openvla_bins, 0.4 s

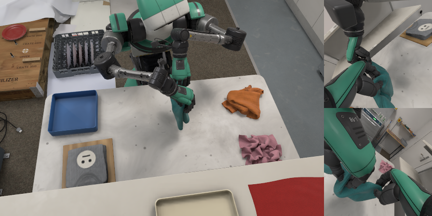R 86 -15 1033, -2 54 84, 100 -4 4, 3, tips 16 42 122, 20 60 125, 4 60 125, -12 53 122, -27 56 109. L 59 -98 1085, -2 54 84, -7 -84 53, 1, tips 18 -42 122, 22 -60 126, 4 -57 125, -13 -53 122, -27 -54 109. Base. Camera 1093, 2 -53 -85

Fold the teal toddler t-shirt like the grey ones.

119 124 119 126 144 155 1 128 128 128 128 128 128 128 128 128 128 128 128 128 128 128 132 121 121 127 144 153 2 128 128 128 128 128 128 127 129 128 128 128 128 128 128 128 128 128 128
